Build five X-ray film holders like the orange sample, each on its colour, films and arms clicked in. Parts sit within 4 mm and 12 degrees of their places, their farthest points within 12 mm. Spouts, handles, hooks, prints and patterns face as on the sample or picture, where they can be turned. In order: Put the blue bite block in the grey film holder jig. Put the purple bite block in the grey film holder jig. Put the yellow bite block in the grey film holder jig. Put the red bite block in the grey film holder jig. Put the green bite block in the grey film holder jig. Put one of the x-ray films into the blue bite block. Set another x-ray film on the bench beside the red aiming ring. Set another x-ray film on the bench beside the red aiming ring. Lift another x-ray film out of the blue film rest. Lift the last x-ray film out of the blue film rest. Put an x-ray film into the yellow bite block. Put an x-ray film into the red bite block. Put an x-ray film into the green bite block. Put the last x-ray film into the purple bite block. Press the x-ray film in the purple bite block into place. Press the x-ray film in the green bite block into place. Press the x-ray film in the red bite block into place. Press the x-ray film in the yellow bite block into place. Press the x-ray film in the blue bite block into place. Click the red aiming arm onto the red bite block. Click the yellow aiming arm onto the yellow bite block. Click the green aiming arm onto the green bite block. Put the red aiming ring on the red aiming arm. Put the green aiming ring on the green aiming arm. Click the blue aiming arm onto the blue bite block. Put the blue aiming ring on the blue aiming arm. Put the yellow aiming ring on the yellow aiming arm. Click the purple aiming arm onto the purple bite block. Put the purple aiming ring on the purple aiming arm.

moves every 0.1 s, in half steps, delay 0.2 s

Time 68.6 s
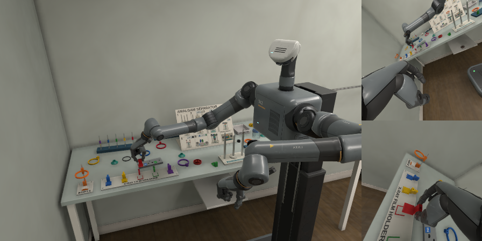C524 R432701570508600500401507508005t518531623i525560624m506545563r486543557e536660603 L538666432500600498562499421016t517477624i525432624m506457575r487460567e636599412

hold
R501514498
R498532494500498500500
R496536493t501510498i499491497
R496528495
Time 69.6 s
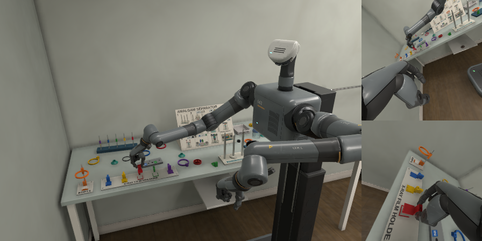C524 R430710568508600500401508507005t517531623i525560624m506545563r486543557e535661600 L538666432500600499562499421016t517477624i525432624m506457575r487460567e636599411

hold
hold
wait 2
R499510502500498500500
R497522505502496499500
R495530505502494499500
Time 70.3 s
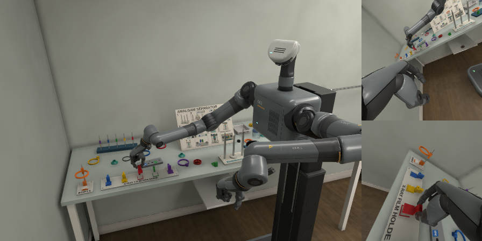C524 R430710568508600500401508507005t517531623i525560624m506545563r486543557e535661599 L538666432500600499562499421016t517477624i525432624m506457575r487460567e636599411

R495530505501494498500
R498526507
R498520507
R499516504
R498512501
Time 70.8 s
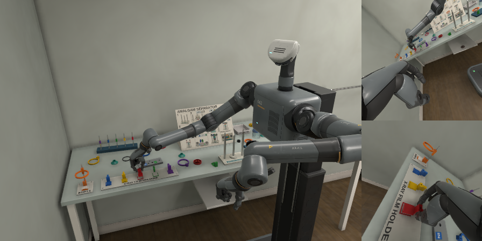C524 R429717570509600502400509503005t517531623i525560624m506545563r486543557e535661598 L537666432500600499562499421016t517477624i525432624m506457575r487460567e636599411

R499510502
R498506501
R496504501
R496502499501500502500
R498500499500500506500
